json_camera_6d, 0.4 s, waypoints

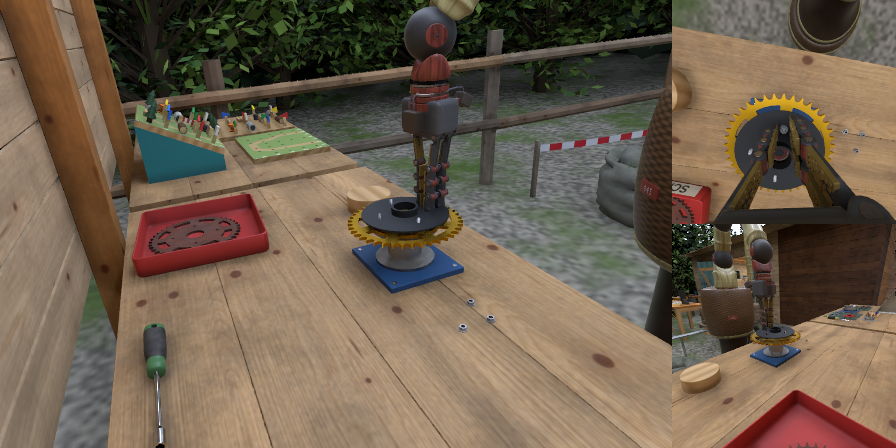R 171 -51 826, 7 91 41, 55 31 -77, 19. Base. Camera 435, -8 -91 -41
{"arm": {"position": [0.171, -0.051, 0.826], "rotation": [0.830, -0.285, 0.480, 0.553, 0.307, -0.775], "gripper": 0.019}, "base": [0.000, 0.000, 0.000]}

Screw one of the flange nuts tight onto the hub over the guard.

{"arm": {"position": [0.170, -0.051, 0.826], "rotation": [0.033, -0.416, 0.909, 0.997, -0.050, -0.059], "gripper": 0.019}, "base": [0.000, 0.000, 0.000]}
